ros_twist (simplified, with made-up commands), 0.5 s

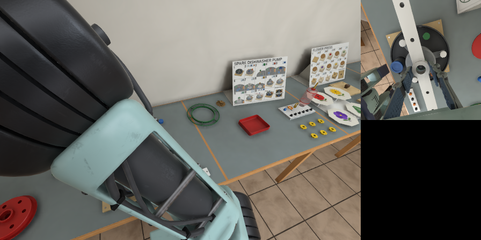R 401 230 196, 1 0 -100, 100 3 1, 45. Base. Camera -3 110 727, 67 -22 -71, -31 -95 0

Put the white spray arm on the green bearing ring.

twist: {linear: {x: -0.001, y: -0.001, z: -0.024}, angular: {x: 0.00, y: 0.00, z: 0.00}}
gripper: {position: 0.035}
cmd_vel: {linear: {x: 0.000, y: 0.000}, angular: {z: 0.000}}
